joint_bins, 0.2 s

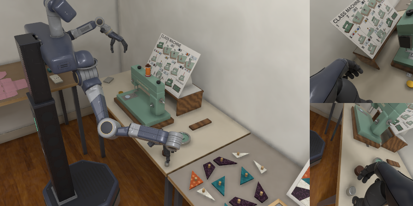R joints 87 58 -57 45 81 -100 -109, 325 -578 843, 1 0 -100, 49 87 0, 41, tips 15 19 124, 24 74 126, 6 75 125, -10 40 66, -21 39 60. L joints 71 76 -68 93 90 -75 -11, 504 299 1052, -3 -11 -99, -86 50 -3, 69, tips 15 -5 124, 21 -89 126, 4 -89 126, -13 -89 122, -27 -89 109. Torso joints 595. Base. Camera -303 -1429 1879, 45 70 -56, 84 -54 1

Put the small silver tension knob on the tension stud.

126 124 128 121 125 133 121 108 128 128 128 128 128 128 128 128 128 128 128 128 128 128 128 128 128 128 128 128 128 128 182 128 128 128 128 128 128 128 128 128 128 128 128 128 128 128 128 128 128 128
